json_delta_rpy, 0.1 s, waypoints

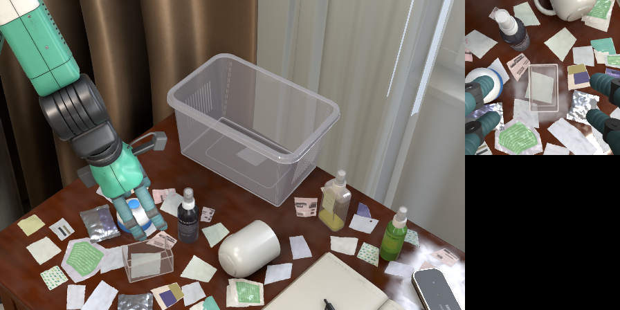R 396 457 164, -9 33 -94, 96 27 0, 83, tips 18 -50 147, 18 49 147, -18 49 147, -18 -49 147. Camera 1154 497 1014, -71 10 -69, 9 99 5

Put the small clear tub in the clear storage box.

{"arm": {"position": {"x": 0.1, "y": 0.0, "z": -17.3}, "thumb": {"thumb_x": 0.0, "thumb_y": 0.9, "thumb_z": -0.1}, "index": {"index_x": 0.0, "index_y": 0.4, "index_z": 0.0}, "middle": {"middle_x": 0.0, "middle_y": 0.4, "middle_z": 0.0}, "ring": {"ring_x": 0.0, "ring_y": -0.4, "ring_z": 0.0}}}
